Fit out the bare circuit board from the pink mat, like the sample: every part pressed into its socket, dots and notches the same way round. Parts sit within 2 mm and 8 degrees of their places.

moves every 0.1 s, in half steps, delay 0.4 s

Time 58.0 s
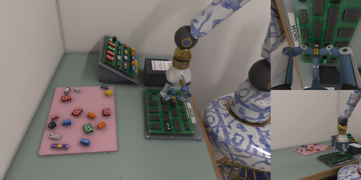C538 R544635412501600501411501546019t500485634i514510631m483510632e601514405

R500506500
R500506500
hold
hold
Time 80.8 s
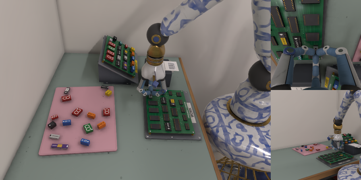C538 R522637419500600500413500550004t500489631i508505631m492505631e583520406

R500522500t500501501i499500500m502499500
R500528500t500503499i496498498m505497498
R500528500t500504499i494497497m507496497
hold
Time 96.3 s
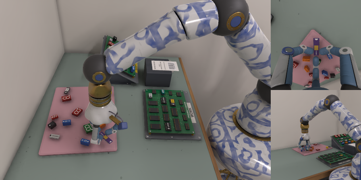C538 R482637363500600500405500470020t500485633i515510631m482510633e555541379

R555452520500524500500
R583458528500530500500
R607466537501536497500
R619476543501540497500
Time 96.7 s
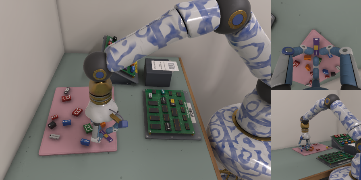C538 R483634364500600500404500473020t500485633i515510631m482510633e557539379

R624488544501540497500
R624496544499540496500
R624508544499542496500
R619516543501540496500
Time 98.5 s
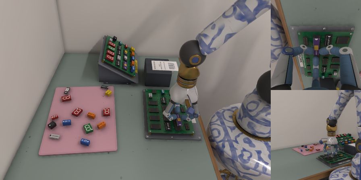C538 R545634386502600499412502548020t500485633i515510631m482510633e603514387

R500512500
R500508500
R500506500
R500506500
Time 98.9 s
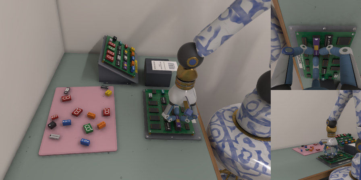C538 R545637386503600499412503548020t500485633i515510631m482510633e600515387

hold
hold
Rt500502499i498497499
Rt500501500i499499500
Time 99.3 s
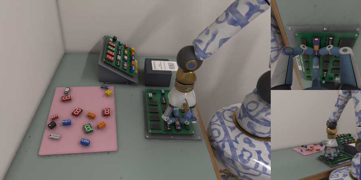C538 R545639386503600499412503548020t500485633i515510631m482510633e598515387

R498500501t500499500i501500500
R496500501t500498500i501501500m499501500
R498496501t500497500i502501500m498501500
R500492500i501501500m499500500
R500490500t500497500i501500501m501499500
R500490500
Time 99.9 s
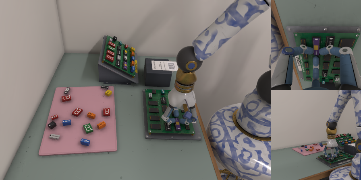C538 R545640386503600499412503548020t500484633i515510631m482510633e597515387

R500492500i501499501
Ri501499501
hold
Ri501500500
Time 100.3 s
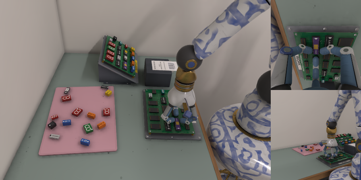C538 R544638386503600499412503548024t500481633i516511631m481511633e598515387

R499500498t500503500i498498500m502499500
R500500487501500504500t500505500i496497500m504498500
R501500477502500506500t500505499m504498500
R502500480t500505500i495498500m504498500
Rt500504500i495498500m504498500
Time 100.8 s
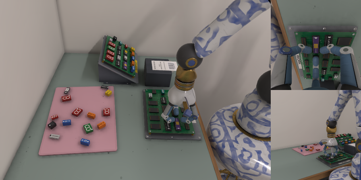C538 R544637386503600499412503548025t500480633i518510633m482510633e599515387

Rt500504500i495498500m504497500
Rt500504500i496498500m504497500
Rt500501499i498498499m502499499
R498502501t500504497i495497496m505497496
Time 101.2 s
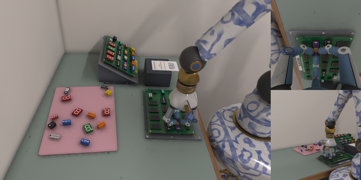C538 R545638383500600500412501548015t500485633i513508633m486508633e600515386

R500506500t500501500i500499500m501500500
R500510500t500500501i501500501
R500516500
R500520500m500500501
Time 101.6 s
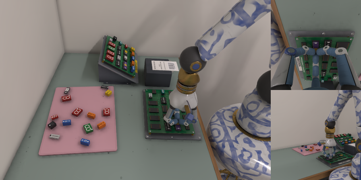C538 R545638383500600499412501548005t500490633i509505633m490505633e600515386

R500526500
R500532500t500501500i498499500m502499500
Rt500503499i495498498m505498498
Rt500505499i492496497m507496497
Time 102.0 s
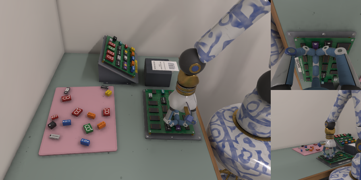C538 R544639383500600499412501548003t500491632i508504632m492505632e598515386

hold
Rm505497499
R500524500i494497499
R500508500t500501502i497498501m502499501
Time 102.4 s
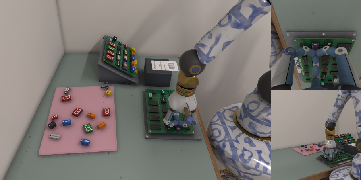C538 R544640383500600499412500548001t500491629i508504629m492504629e597515386

R500490500502500499500t500496503i503502503m497502503
R501480502t500493504i507504504m493504504
R503472501t500493502
R500468500
R498466501
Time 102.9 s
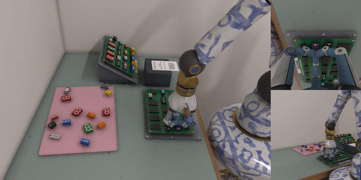C538 R544640383500600499412501548000t500492629i506503629m494503629e598515386

R500478500i501501500
Rm499501500
hold
R500500500
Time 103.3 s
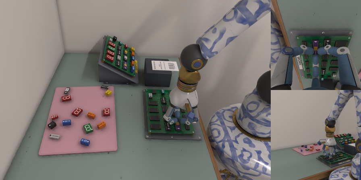C538 R544635383500600500412500548013t500485632i513507632m488507632e603514387

R497498499500498500500t500497500i503502500m497502500
R482488497502492499500t500496500m497502500
R462480493504484499500i503502500
R433478488504472501500
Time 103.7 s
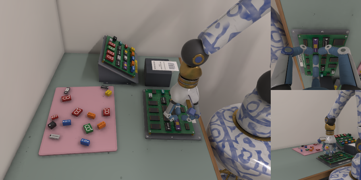C538 R544632383500600500412500548015t500484632i513508633m487508632e605514387

R411480485507464502500
R393486482507460502500
R384490481508456504500
R380492480508454506500
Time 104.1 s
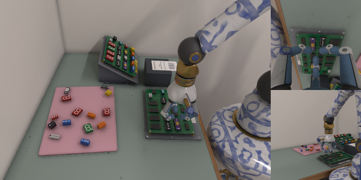C538 R541630382501600501409500542022t500481632i516509633m484509632e603514387

R382496479508454506500
R380498480506454506500
R380500480506456506500
R380502480505456509500
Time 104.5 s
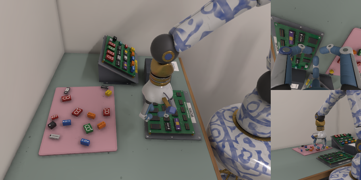C538 R519626378499600506401498514023t500480632i517510633m484510632e588518383

R382504479505454509500
R381506482505454509500
R381510482503454510500
R382514479504454511500
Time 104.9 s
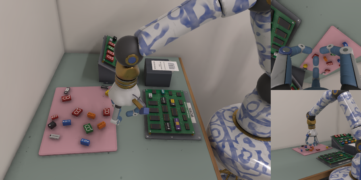C538 R493626374493599510402495481023t500480632i517510633m484510632e570527381

R383518481504454511500
R394524484501460510500
R410528487501464510500
R438530491501472508500
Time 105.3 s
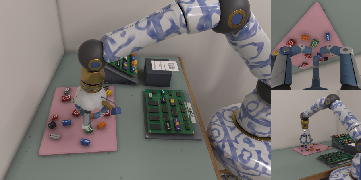C538 R468627370485598509414492449023t500480632i517510633m483510632e554542380

R462528493500482506500
R483516499499490504500
R494506500
hold
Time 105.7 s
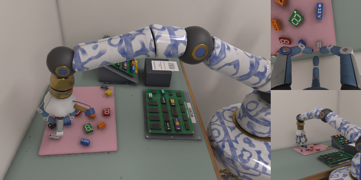C538 R446632366478597505434489426023t500480632i517510633m483510632e540564379

hold
hold
hold
R499500498
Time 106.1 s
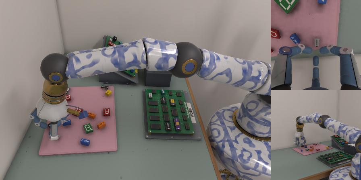C538 R441636365475597503441487420023t500480632i517510633m483510632e537572378

R499498498
hold
hold
R500500500
hold
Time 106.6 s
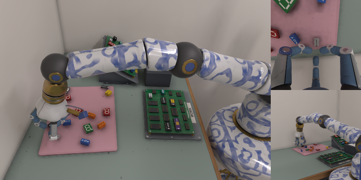C538 R441636365474597503441487420023t500480632i517510633m483510632e537572378

R502506499
R501518497
R501526497
R501528497
R502522499
R500518500
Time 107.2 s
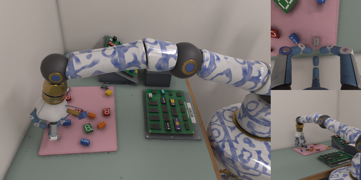C538 R441637365475597503441487420023t500480632i517510633m483510632e537572378

R500512500
hold
R500500500
hold
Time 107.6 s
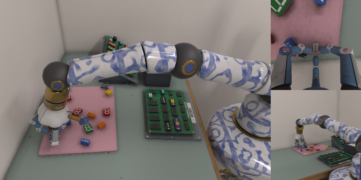C538 R441642364474597503441487420023t500480632i517510633m483510632e537573378

hold
Rt500502501i499499500
Rt500502502i497498498
Rt500503500
Rt500504499i497498498
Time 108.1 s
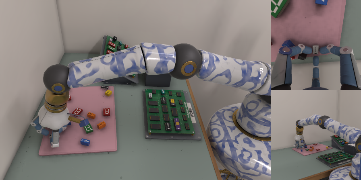C538 R441644364474597503441487420023t500480632i517510633m483510632e537573378

Rt500504499i497498498
Rt500504498
Rt500504498
Rt500504498
hold
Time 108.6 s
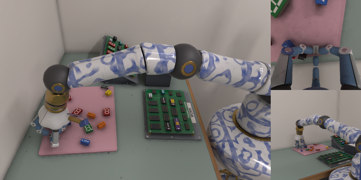C538 R441644364474597503441487420020t500483633i515509631m483510632e537573378

hold
R500494500
R500488500
R500472500
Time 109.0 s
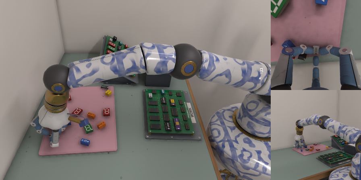C538 R441644364474597503441487420019t500484634i514510631m483510632e537573378

R500460500
R502470499
hold
R500498500
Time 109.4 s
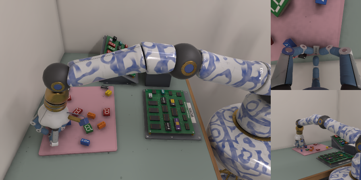C538 R441642364474597503441487420019t500484634i514510631m483510632e537573378

hold
hold
R513490500500488500500
R528482497500474500500
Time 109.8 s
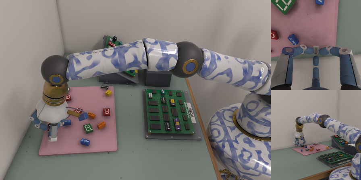C538 R441637364474597503441487420019t500484634i514510631m483510632e537572378

R553478495500460500500
R572486494500450500500
R585490491500442500500
R591496489499438498500
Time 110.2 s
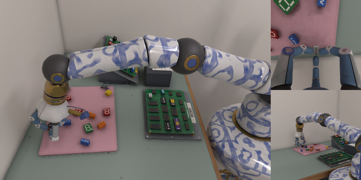C538 R443636364474597502446487417019t500484634i514510631m483510632e538569379

R594504491501436497500
R592510491501438497500
R581514491499442496500
R569518492499450496500
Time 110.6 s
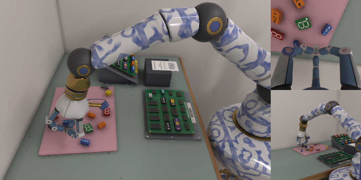C538 R458633362474596492481487403019t500484634i514510631m483510632e548549386

R547526495499462496500
R528530497499472498500
R513532500
R504526501499496498500
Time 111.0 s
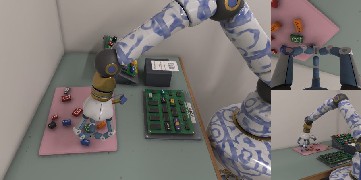C538 R476635360480596482524487404019t500484634i514510631m483510632e558538395

R500520500
R498516501
hold
hold
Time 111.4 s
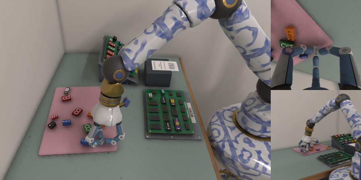C538 R482641359484596479540487409019t500484634i514510631m483510632e558538399

hold
Rt500502499i499498499
Rt500499500i499500500
Ri501500500m499501500
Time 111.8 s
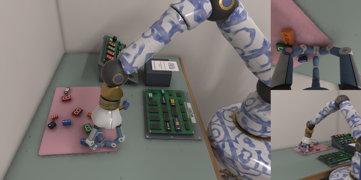C538 R482643359485597479540487409019t500484633i514510631m483510632e556540399

Rt500498500i502501500m498501500
Rt500497500i503501500m497502500
Rt500496500m499501500
Ri501500501m500499500
Rt500498499i501499501m501499500
Ri501499501
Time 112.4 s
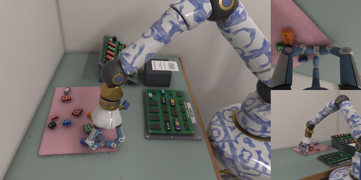C538 R482644359485597479540487409021t500483633i515511631m483510632e556540399

hold
R500496500
R500492500
R500480500
R500466500
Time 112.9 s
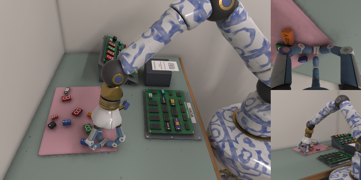C538 R482644359485597479540487409025t500479632i517511632m482510632e556540399

R502466499
R502482499
hold
hold
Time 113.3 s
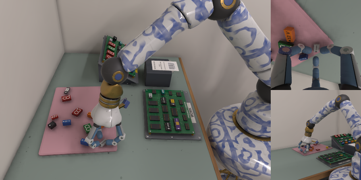C538 R482641359484597479540487409025t500479632i518510632m482510632e557539399

R500500500502516499500
R500498500504536499500
R502498499503556497500
R502498499503572495500
